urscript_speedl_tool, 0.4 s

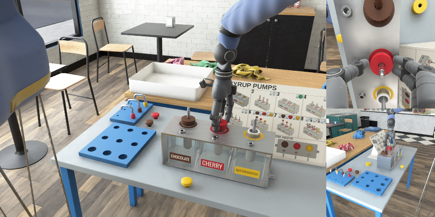R 203 544 988, 0 100 -1, 48 1 88, 57, tips 0 -40 176, 15 39 178, -15 39 178. Base. Camera 727, -1 44 90, 100 2 0

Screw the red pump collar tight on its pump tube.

speedl(in_tool([-0.004, 0.001, -0.001, 0.01, -0.01, -1.77]), a=5)
rq_move(157)
set_thumb([0.000, 0.000, 0.000])
set_index([0.000, 0.000, 0.000])
set_middle([0.000, 0.000, 0.000])
set_base([0.000, 0.000, 0.000])
